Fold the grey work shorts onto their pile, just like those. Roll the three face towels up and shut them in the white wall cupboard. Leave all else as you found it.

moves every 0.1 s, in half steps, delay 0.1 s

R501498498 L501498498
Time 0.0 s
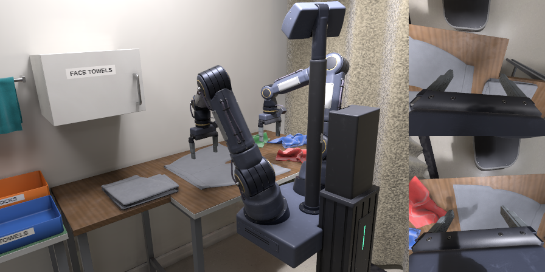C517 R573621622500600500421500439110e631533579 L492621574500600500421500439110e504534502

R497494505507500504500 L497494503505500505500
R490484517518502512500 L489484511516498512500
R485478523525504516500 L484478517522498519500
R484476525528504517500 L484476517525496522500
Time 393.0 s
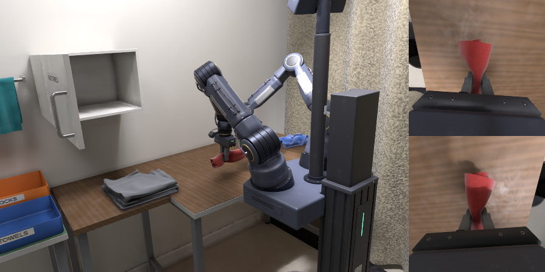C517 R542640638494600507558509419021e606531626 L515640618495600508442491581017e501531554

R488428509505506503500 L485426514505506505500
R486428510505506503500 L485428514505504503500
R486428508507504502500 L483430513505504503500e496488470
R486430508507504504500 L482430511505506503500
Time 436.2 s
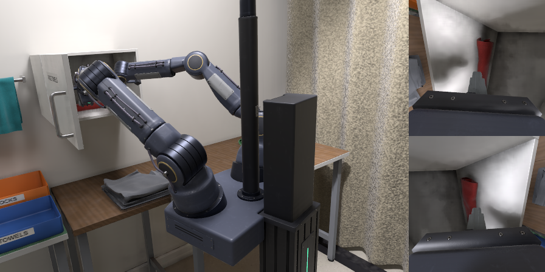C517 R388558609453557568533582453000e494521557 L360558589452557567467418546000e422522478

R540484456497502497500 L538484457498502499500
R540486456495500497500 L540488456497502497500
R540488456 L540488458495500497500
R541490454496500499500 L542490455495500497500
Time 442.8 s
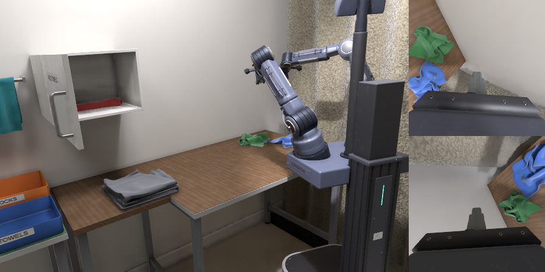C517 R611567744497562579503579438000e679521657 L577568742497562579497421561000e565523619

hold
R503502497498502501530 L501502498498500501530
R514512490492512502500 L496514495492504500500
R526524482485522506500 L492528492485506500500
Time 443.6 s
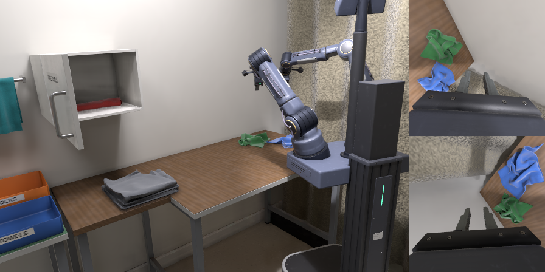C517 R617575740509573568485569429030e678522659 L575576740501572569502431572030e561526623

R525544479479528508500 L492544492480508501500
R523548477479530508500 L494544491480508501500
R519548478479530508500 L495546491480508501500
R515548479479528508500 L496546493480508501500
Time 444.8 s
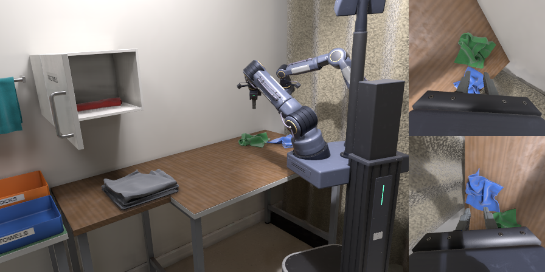C517 R624607730522595523430532436030e672533671 L571607738507594533520466592030e558542641

R498570486493532514500 L501558498485514504500
R496570486493532514500 L501558498485514504500
R492576486492534515500 L501562498485512506500
R490576486493532514500 L501560498485512506500
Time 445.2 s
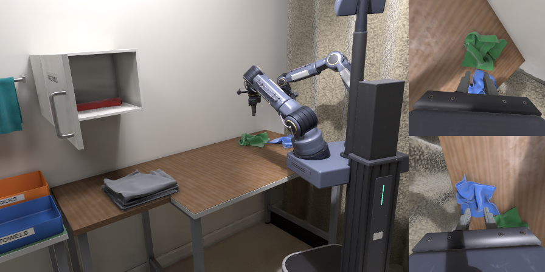C517 R623623727517598513414521454030e670538675 L571619738506597522530477593030e560549649

R490578486493532512500e495536528 L501562498485512506500
R489582484493534512500 L503566497485514506500
R488586485492534515500 L504566501485514506500
R488580487493530514500 L504560501485512504500
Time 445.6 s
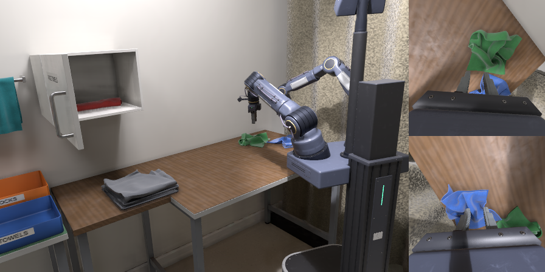C517 R621639725510599504404511475030e669545680 L571633738504599511540489591030e562558656

R493552489496520509500 L504540499490508503500
R496518495
hold
hold
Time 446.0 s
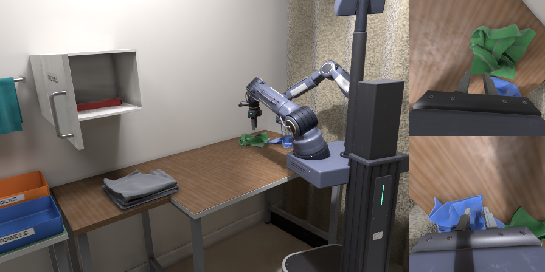C517 R619648723505600501401505486030e668548682 L571640738503600505544495590030e564562659

R502498499
hold
R502498499 L502500499
R502498501
L502498499
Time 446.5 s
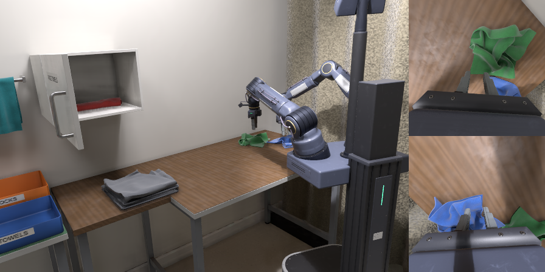C517 R619648724505600501401505486030e668548682 L571640738503600505544495590030e564563659

hold
hold
hold
R530496488500494500500 L515502502500502500500
R556494478500490500500 L527506507500504500500
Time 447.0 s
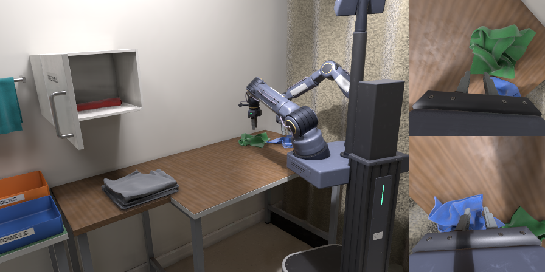C517 R619648724505600501401505486030e670547682 L572640738503600505544495590030e565563659

R568492475500490500500 L538508510500506500500
R560492477500490500500 L538510510501508502500
R549494483500490500500 L538514508500508500500
R538496488500490500500 L540516510500506500500
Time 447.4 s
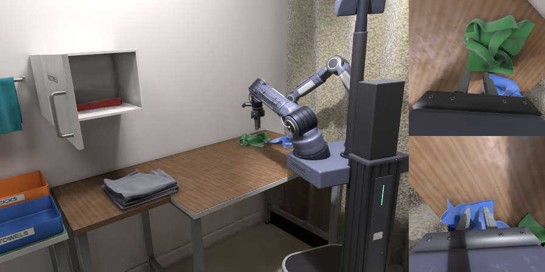C517 R632647719505600501403505478030e679540680 L579642741502600504548495587030e569565662

R531498492500492500500 L542520509500506500500
R525498493500492500500 L546522508500508500500e523526517
R521498492500494500500 L548526508500508500500e523528515
R517500493500494500500 L550530509500508500500
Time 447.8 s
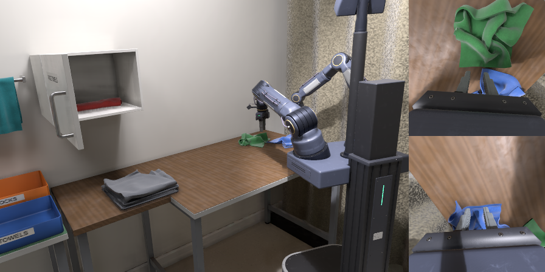C517 R638647718505600502404505472030e683537679 L587647743503600504553495585030e574570666

R511498495500494500500 L554534508501508502500
R507500496 L552536507502506499500
R503498497 L534522503502504499500
R501498498500498500500
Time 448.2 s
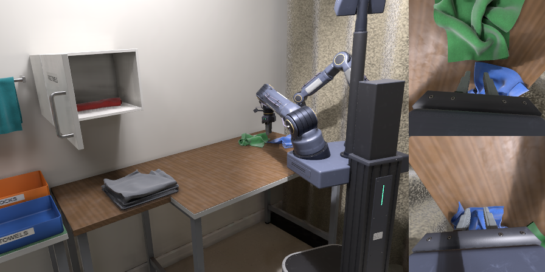C517 R640647717505600502405505469030e684537679 L598654745503600504557495582030e580574669

L501498498
hold
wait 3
R499500496 L499498496
hold
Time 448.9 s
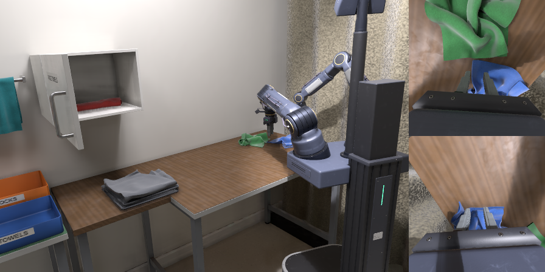C517 R640647717505600502405505468030e684537679 L598654745503600504557495582030e580574669

hold
hold
L499516498
L499536498500502500500
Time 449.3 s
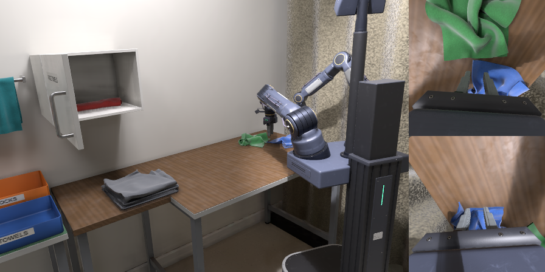C517 R640647717505600502405505468030e684537679 L598655745503600504557495582030e579575669

L499548496
L499544498
L499544496500502500500
L499540498
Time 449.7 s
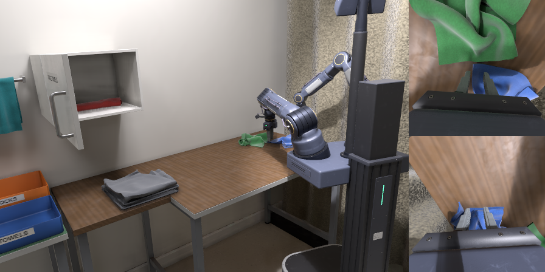C517 R640647717505600502405505468030e684537679 L598665745503600504558495581030e580580670

L499528498
hold
hold
hold
L501498498
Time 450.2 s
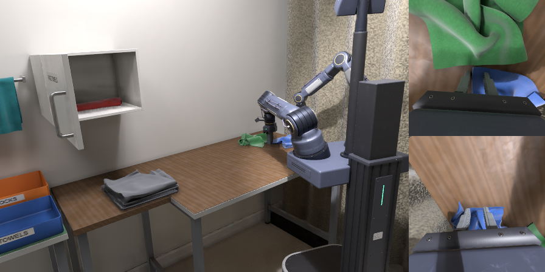C517 R640647717505600502405505468030e684537679 L598668745503600504558495581030e580583670

L501500498
L501502498
L499504498
L499506498
L501508498
